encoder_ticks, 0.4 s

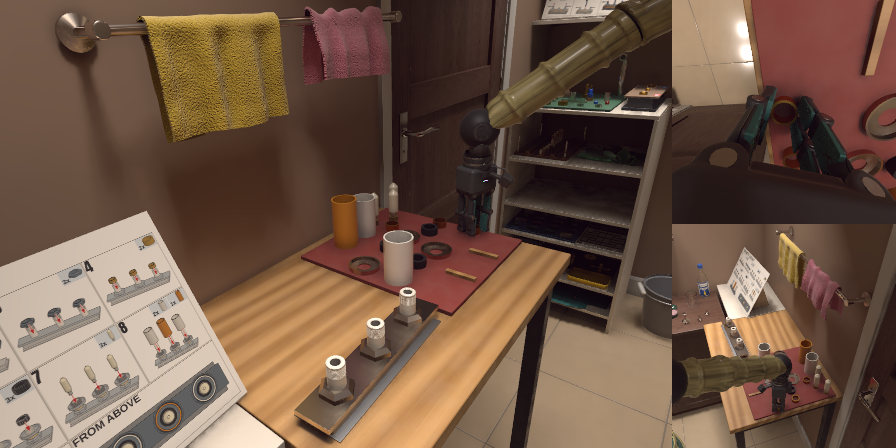R joints 146 42 12 106 -54 -55 53, 697 -425 862, -1 0 -100, 48 88 0, 31. Torso joints 499. Camera 444 556 1315, 50 -76 -41, -85 -53 -6
3713,2522,2185,3253,1438,1424,2648,31,499

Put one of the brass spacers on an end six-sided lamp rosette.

3738,2519,2190,3251,1453,1397,2643,20,499
